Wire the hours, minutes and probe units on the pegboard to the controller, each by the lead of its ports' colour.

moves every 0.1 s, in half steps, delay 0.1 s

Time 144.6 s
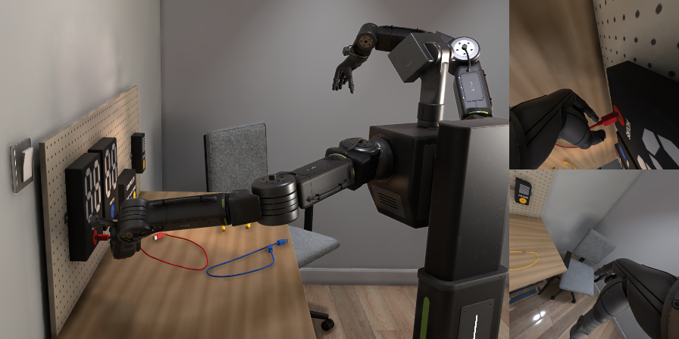C514 R576546743500600500453500588081t513490603i518589604m503590605r489590602l476588586e657515697 L420620576452501588496400500008t512475604i513446606m506464562r492466555l482468550e515583542

L500492498
L498494500
L494496500
L492496502
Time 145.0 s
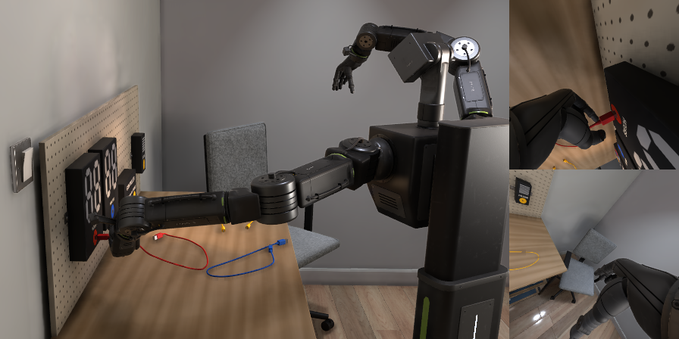C514 R576546743500600500453500588081t513490603i518589604m503590605r489590602l476588586e657515697 L419619575452502588496400500008t512475604i513446606m506464562r492466555l482468550e515583542

L488496501
L486496503i500501499
L484496501i500502499
L482498503
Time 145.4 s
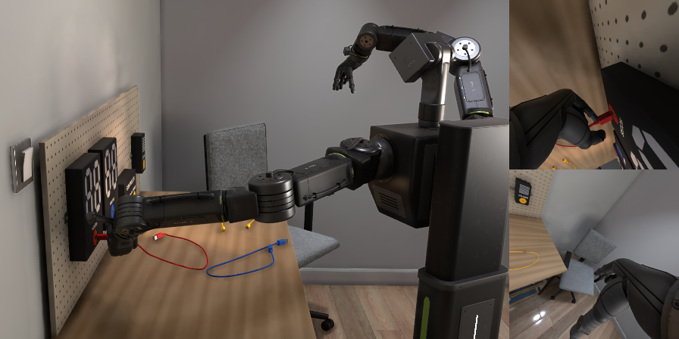C514 R576546743500600500453500588081t513490603i518589604m503590605r489590602l476588586e657515697 L418618575453502588496400500009t512475604i512444606m506464562r492466555l482468550e513583544

L484498503i500504499
L486496503
Li501506499
hold
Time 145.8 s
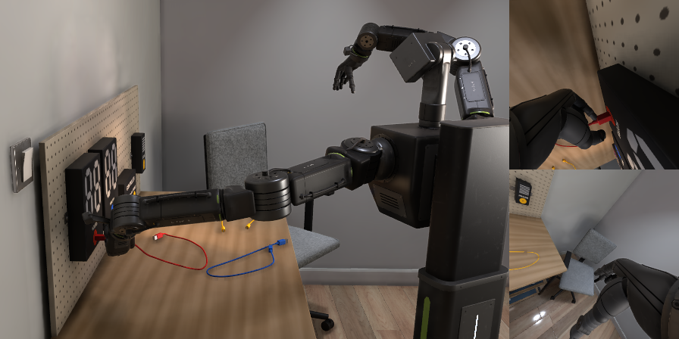C514 R576546743500600500453500588081t513490603i518589604m503590605r489590602l476588586e657515697 L416618575453502588496400500010t512475604i512442605m506464562r492466555l482468550e510583546

Li501509499
hold
Li501510499
Li502511499
Li502512498
Li502512498
Li502513497
Lt500503501i502510498
L496500508
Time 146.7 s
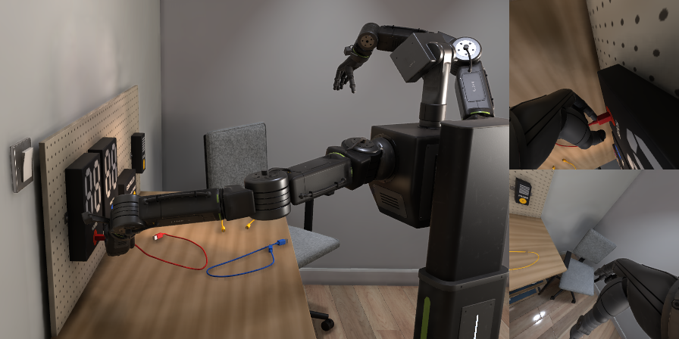C514 R576546743500600500453500588081t513490603i518589604m503590605r489590602l476588586e657515697 L416618575453502588495400500010t512475604i512443606m506464562r492466555l482468550e510583546

L506498506t500503500
L508498506
Li502508498
L506494504
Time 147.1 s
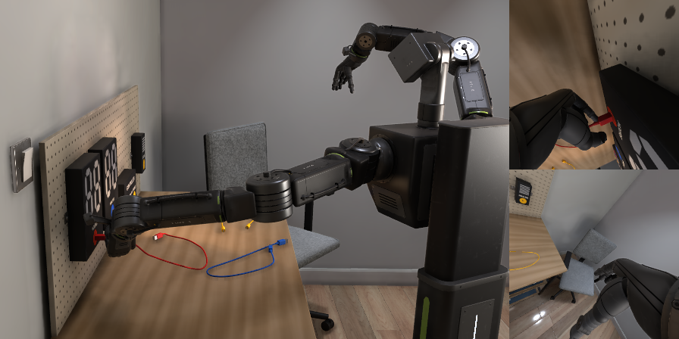C514 R575546743501600500453500588081t513490603i518589604m503590605r489590602l476588586e657515697 L417619575452502588496400500011t512478604i513446605m506464562r492466555l482468550e512583544

L506492500i501505498
L508494496i501505498
L511494489i501504498
L515494479
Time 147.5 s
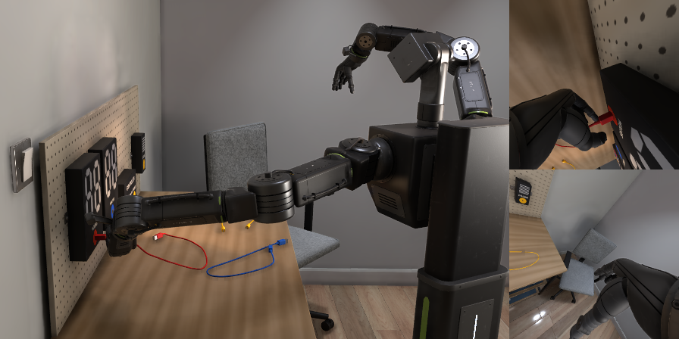C514 R575546744500600500453500588081t513490603i518589604m503590605r489590602l476588586e657515697 L418619575452502588496400500011t512479604i513447605m506464562r492466555l482468550e513583544

L520494473i500502499
L540488474i499496501
L565480482500502500500i498494502
L588470501494512502500
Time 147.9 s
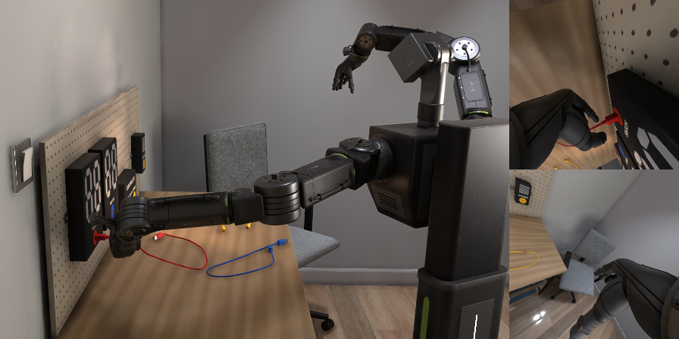C514 R575546743500600500453500588081t513490603i518589604m503590605r489590602l476588586e657515697 L422617571452502588496400500010t512479604i514447604m506464562r492466555l482468550e516583541

L599464522486524501500
L598464542480534503500
L591466554478540505500i500499500
L584470561478542507500
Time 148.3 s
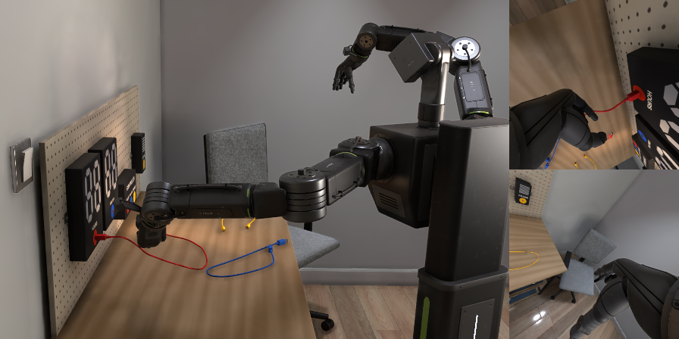C514 R576546743500600500453500588081t513490603i518589604m503590605r489590602l476588586e657515697 L436613574461507592497400507012t512478604i512444605m506464562r492466555l482468550e528578532

L580472563478544507500
L578472567477544509500
L576472569479544509500
L572474573479542511500
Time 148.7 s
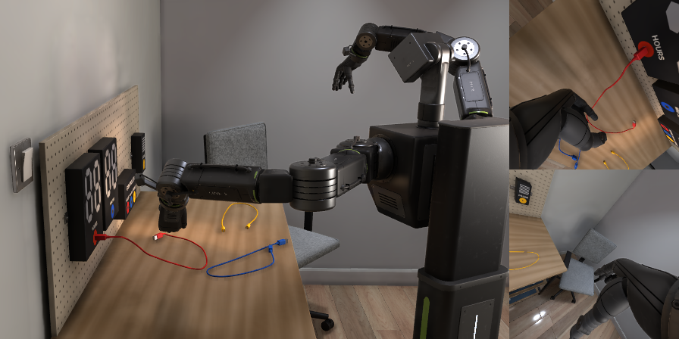C514 R575546743500600500453500588081t513490603i518589604m503590605r489590602l476588586e657515697 L451608585484520597505402521013t512479604i513443605m506464562r492466555l482468550e533572530

L570476572481542513500
L567476576481542515500e492484505
L567476576481542515500
L565476576483542515500
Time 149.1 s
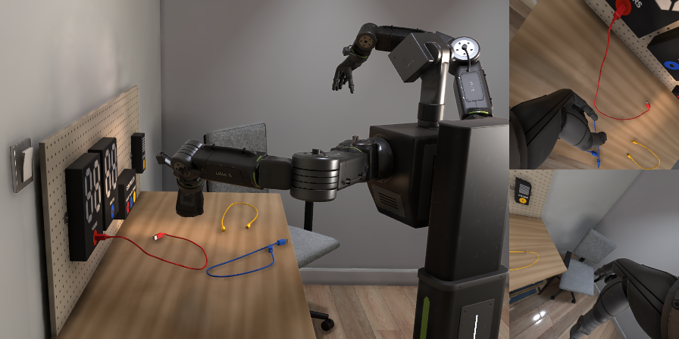C514 R576546743500600500453500588081t513490603i518589604m503590605r489590602l476588586e657515697 L465604599509533594520407531013t512479604i513443605m506464562r492466555l482468550e534567530

L564478574483542517500e481464515
L561478576485542517500e477462519
L561478578487542519500
L561478578489542519500
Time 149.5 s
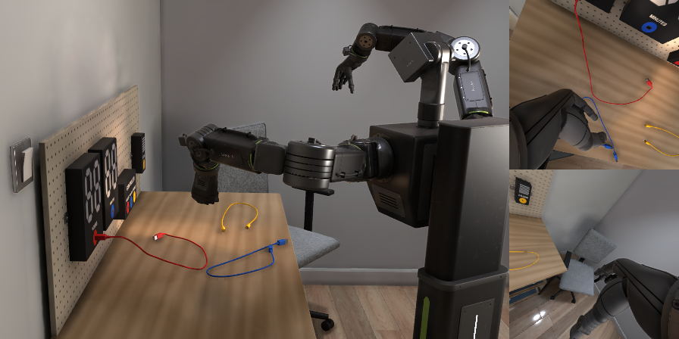C514 R576546743500600500453500588081t513490603i518589604m503590605r489590602l476588586e657515697 L474601611525543587535413533013t512479604i513443605m506464562r492466555l482468550e531562532

L561480576489542519500e464480526
L559480576491542521500e462474532
L559480578491540521500
L557480578493540522500
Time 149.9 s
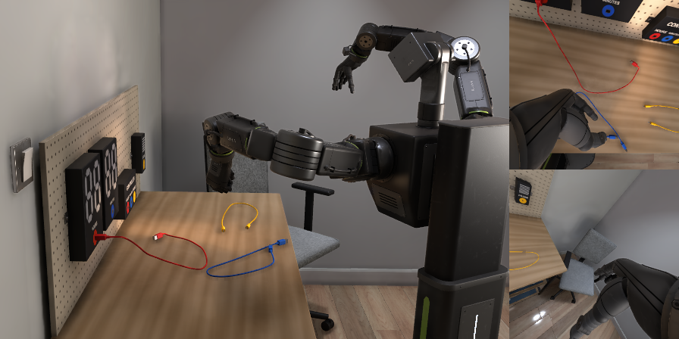C514 R575546743500600500453500588081t513490603i518589604m503590605r489590602l476588586e657515697 L486598626541555573555421528013t512479604i513443605m506464562r492466555l482468550e525558536

L557480576495540522500e453486541
L555482576497542524500e451490545
L555482576499542524500e451488549
L556482574499540524500e449492555
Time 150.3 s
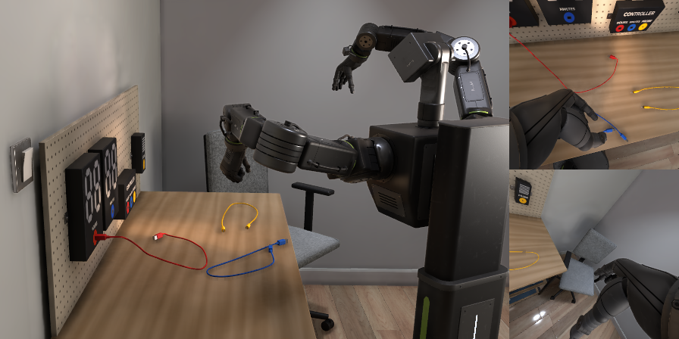C514 R575546743500600500453500588081t513490603i518589604m503590605r489590602l476588586e657515697 L495596637549563561569430517013t512479604i513443605m506464562r492466555l482468550e517556543

L554482573501540524500e450490559
L554482571503540522500e452492561
L552484571503542522500e450502565
L550484569505542522500e452506567
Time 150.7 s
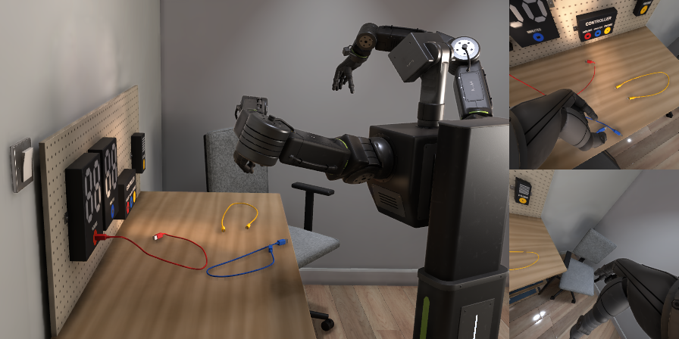C514 R576546743500600500453500588081t513490603i518589604m503590605r489590602l476588586e657515697 L505593651552572546582442497013t512479604i513443605m506464562r492466555l482468550e508554553

L548484567507540522500e460496566
L546484565509540523500e476468559
L544486561511540523500e493446556
L542486559511540523500e499440550
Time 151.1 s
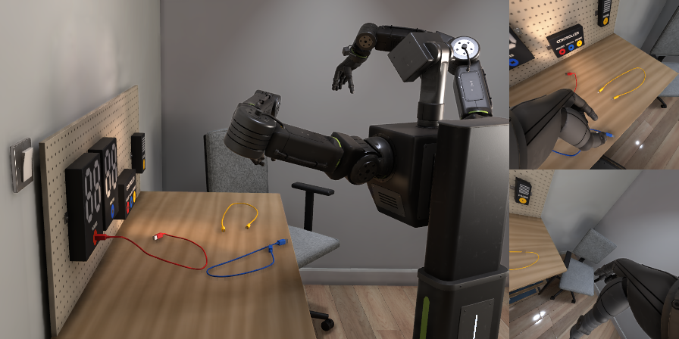C514 R575546743501600500453500588081t513490603i518589604m503590605r489590602l476588586e657514697 L512591663552578535585455475013t512479604i513443605m506464562r492466555l482468550e501553564

L539486552513540521500e501450544
L531488542513538519500
L522492531511532515500
L515494519509524513500
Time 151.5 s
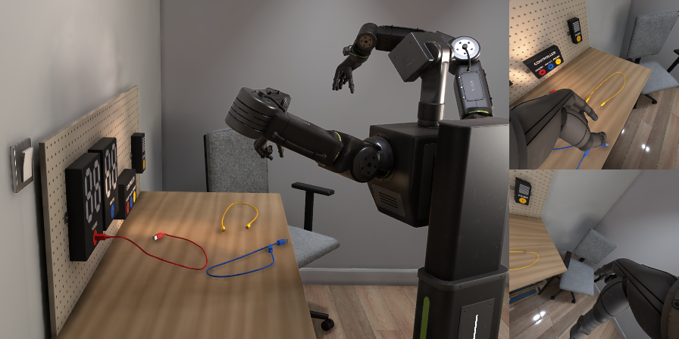C514 R576546744500600500453500588081t513490603i518589604m503590605r489590602l476588586e657514697 L519589671549582528581467452013t512479604i513443605m506464562r492466555l482468550e501543572

L509496511507518508500
hold
L502498500504506502500
hold
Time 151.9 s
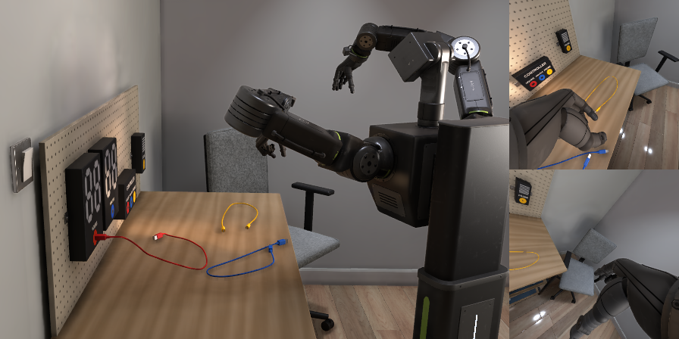C514 R576546743500600500453500588081t513490603i518589604m503590605r489590602l476588586e657514697 L520589673548584526578473443013t512479604i513443605m506464562r492466555l482468550e500542574

L502498498
hold
hold
B500500502
B501499506
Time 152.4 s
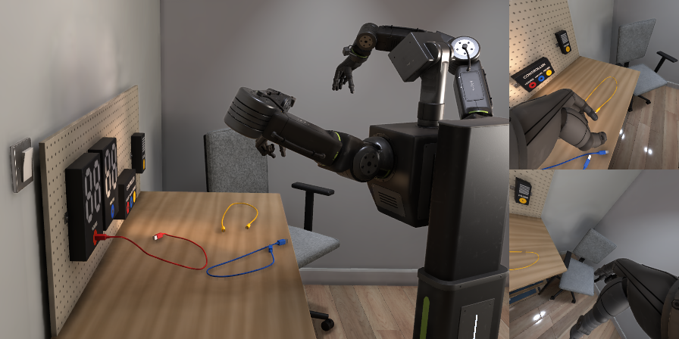C514 R576546743500600500453500588081t513490603i518589604m503590605r489590602l476588586e657514697 L520589673548584526577474442013t512479604i513443605m506464562r492466555l482468550e500543574

B502497512
B502496519
B503495526
B504494532
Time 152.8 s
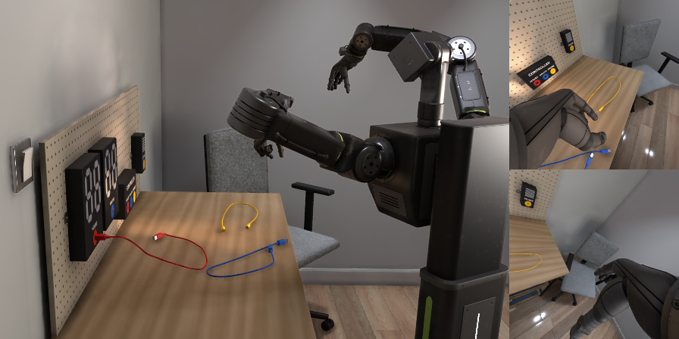C514 R571546743500600500449500586081t513490603i518589604m503590605r489590602l476588586e655514699 L518589670547584528580474445013t512479604i513443605m506464562r492466555l482468550e502543571

B505492538
B505491544
B506491551
B507490556
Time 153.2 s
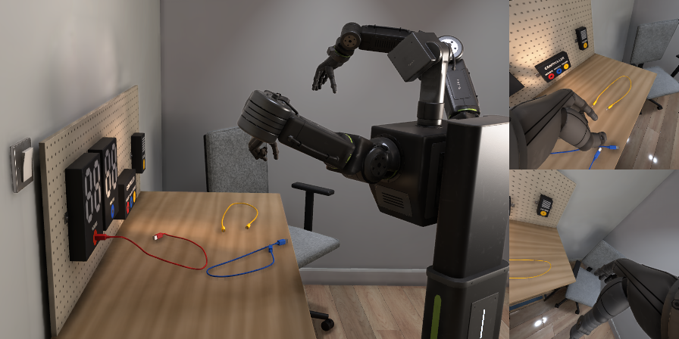C514 R559546740500600500441500581081t513490603i518589604m503590605r489590602l476588586e647514705 L514589663544584533585474453013t512479604i513443605m506464562r492466555l482468550e509543561

B507488561
B508487565
B509487570
B509486574
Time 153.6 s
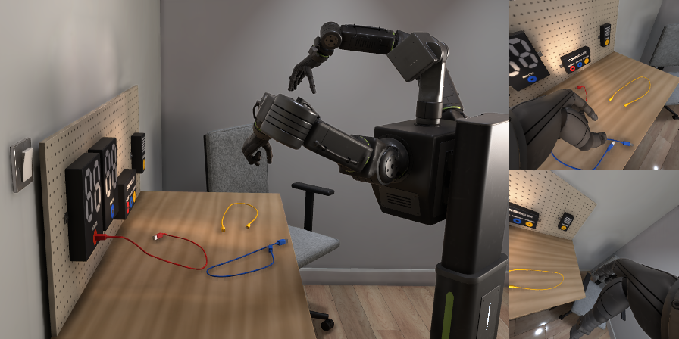C514 R540546732501600500428500569081t513490603i518589604m503590605r489590602l476588586e632514713 L508589648538584540591474469013t512479604i513443605m506464562r492466555l482468550e521543548

B509486577
B510485580
B511484583
B511484585
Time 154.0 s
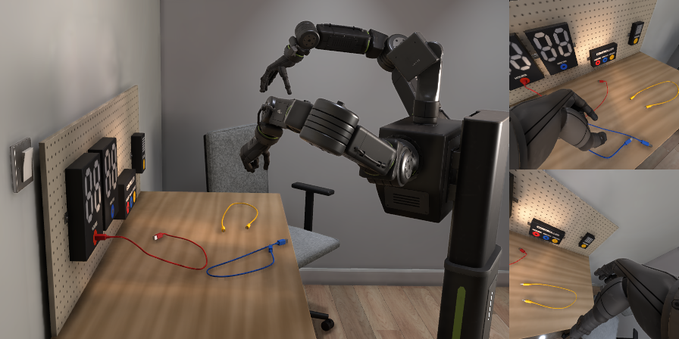C514 R518546718500600500414500552081t513490603i518589604m503590605r489590602l476588586e612514719 L506588629528584547596474490013t512479604i513443605m506464562r492466555l482468550e540543533

B511484587
B511484588
B511483588
B511483588
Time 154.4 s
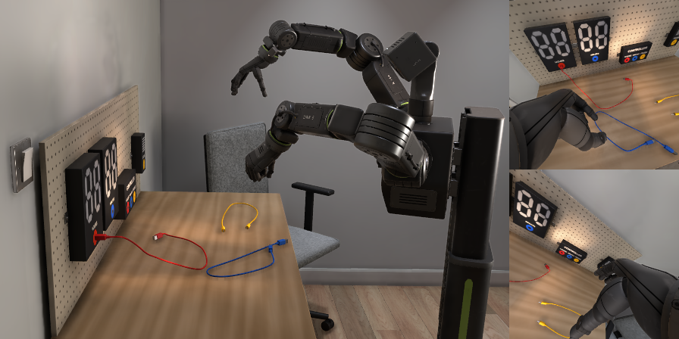C514 R495546693500600500403500526081t513490603i518589604m503590605r489590602l476588586e588514721 L508589604513584553595474517013t512479604i513443605m506464562r492466555l482468550e565543523

B511484588
B511484587
B511484585
B511484583
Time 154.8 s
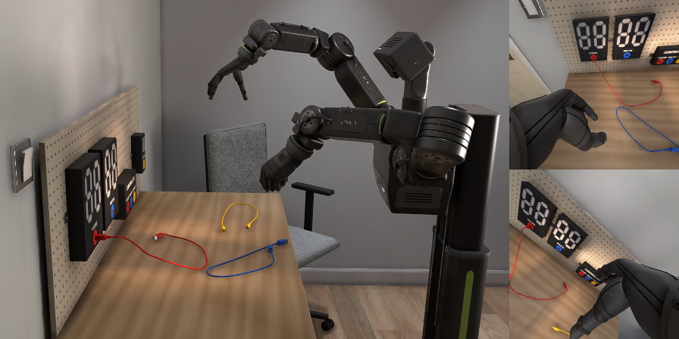C514 R481546666500600500400500500081t513490603i518589604m503590605r489590602l476588586e564514717 L516589583499584555587474541013t512479604i513443605m506464562r492466555l482468550e592543519

B510485581
B510485578
B509486574
B509487570
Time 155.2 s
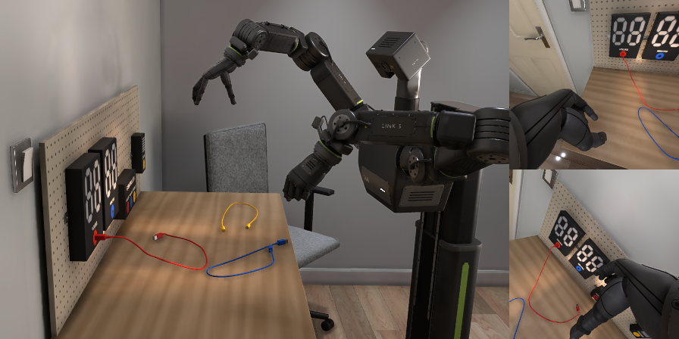C514 R475546639500600500403500477081t513490603i518589604m503590605r489590602l476588586e543514707 L528588567487584553576474560013t512479604i513443605m506464562r492466555l482468550e617543522

B508488566
B508488561
B507489556
B506490551
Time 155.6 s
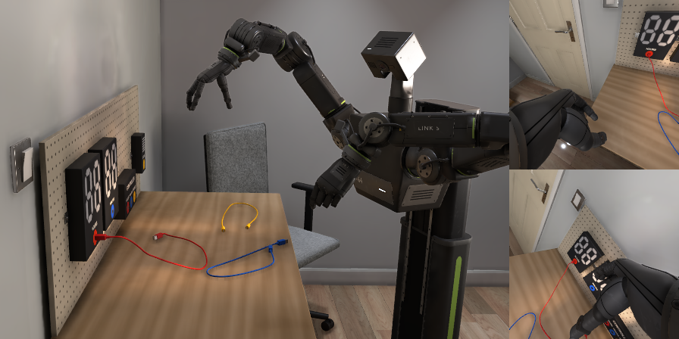C514 R474546616500600501409500459081t513490603i518589604m503590605r489590602l476588586e528514696 L540589556477584550563474573013t512479604i513443605m506464562r492466555l482468550e637543529

B505492545
B504493539
B504494533
B503495527
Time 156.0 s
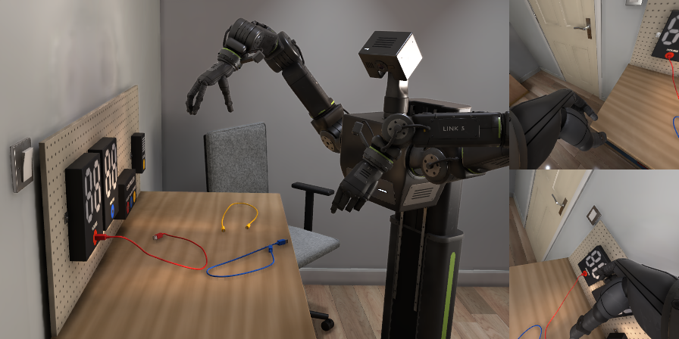C514 R476546603500600500414500449081t513490603i518589604m503590605r489590602l476588586e519514686 L549588550471584547554474580013t512479604i513443605m506464562r492466555l482468550e650543535

B502496520
B501497513
B501498506
hold
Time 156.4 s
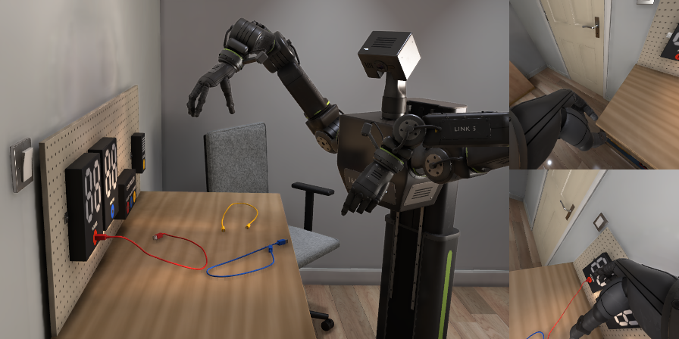C514 R478546595500600500418500443081t513490603i518589604m503590605r489590602l476588586e516514682 L554589547468584545549474583013t512479604i513443605m506464562r492466555l482468550e655543539

hold
hold
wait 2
Ri499500500m500492500r500497501
Ri497500500m500471494r500480500l501490505
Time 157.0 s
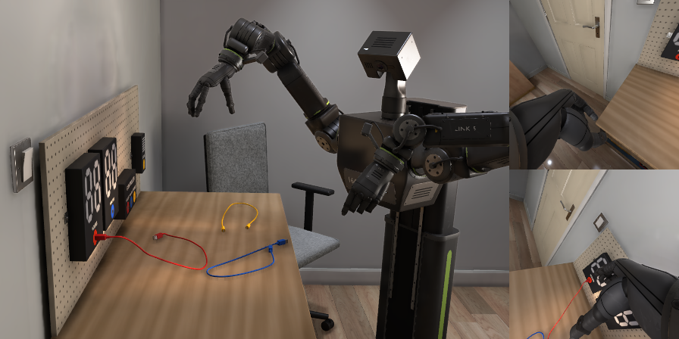C514 R478546595500600500418500443081t513490603i518589604m503590605r489590602l476588586e516514682 L554589547468584545549474583013t512479604i513443605m506464562r492466555l482468550e655543539

Ri496500500m501453476r501451484l504464503
Ri496500500m502457464r502449462l506447484
Rm502475467r502466456l505456462
Rm501492481r501489470l502480462
